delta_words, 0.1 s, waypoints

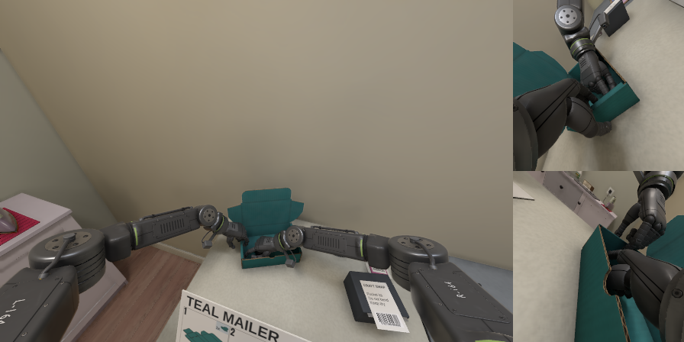R 10 653 366, -21 98 -4, -94 -19 27, 0, tips 28 66 79, 24 93 101, 5 34 54, -8 31 50, -18 32 46. L -66 598 386, 4 100 1, -99 4 -16, 19, tips 13 -17 104, 13 -61 105, 6 -36 62, -8 -34 56, -18 -33 50. Base. Camera 1450, 0 55 83, 100 0 0

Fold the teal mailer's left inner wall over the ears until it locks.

R right 1 down 8 tipnear 1 tipright 2t500500500i497489504m500499500r500500501l500500500 L right 2 down 12 open 1t500500500i500500500m500500500r500500500l500500500 B500500500
